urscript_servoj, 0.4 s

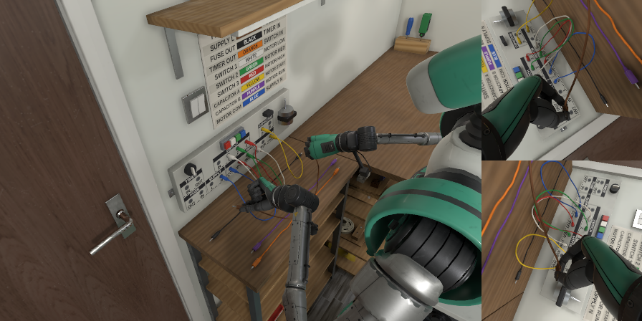R joints 13 50 -33 135 -1 -61 -20, 478 -187 143, 70 -49 -52, 53 85 -8, 1, tips 13 35 124, 16 57 126, 6 45 64, -10 43 57, -22 42 51. L joints 23 45 -41 134 1 -72 -27, 480 160 156, 70 53 -49, -49 85 21, 1, tips 14 -34 125, 17 -55 127, 7 -45 63, -10 -43 56, -22 -42 51. Torso joints 282. Base. Camera 26 596 831, 56 -54 -63, -74 -66 -9
servoj([0.2204, 0.8686, -0.5774, 2.3522, -0.0107, -1.0642, -0.3513]) # right
rq_move(253) # right
set_thumb([0.013, 0.035, 0.124]) # right
set_index([0.016, 0.057, 0.126]) # right
set_middle([0.006, 0.045, 0.064]) # right
set_ring([-0.010, 0.043, 0.057]) # right
set_little([-0.022, 0.042, 0.051]) # right
servoj([0.4016, 0.7785, -0.7151, 2.3351, 0.0241, -1.2602, -0.4784]) # left
rq_move(253) # left
set_thumb([0.014, -0.034, 0.125]) # left
set_index([0.017, -0.055, 0.127]) # left
set_middle([0.007, -0.045, 0.063]) # left
set_ring([-0.010, -0.043, 0.056]) # left
set_little([-0.022, -0.042, 0.051]) # left
set_torso([0.282])
set_base([0.000, 0.000, 0.0000])

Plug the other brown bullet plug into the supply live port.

servoj([0.4877, 0.7595, -0.7026, 2.2371, 0.2539, -1.0349, -0.6045]) # right
rq_move(255) # right
set_thumb([0.015, 0.047, 0.120]) # right
set_index([0.018, 0.046, 0.122]) # right
set_middle([0.006, 0.045, 0.063]) # right
set_little([-0.022, 0.041, 0.052]) # right
servoj([0.5905, 0.8915, -0.6674, 2.2086, 0.5293, -1.0729, -0.8317]) # left
rq_move(255) # left
set_thumb([0.016, -0.051, 0.120]) # left
set_index([0.019, -0.040, 0.121]) # left
set_ring([-0.010, -0.044, 0.056]) # left
set_little([-0.021, -0.041, 0.052]) # left
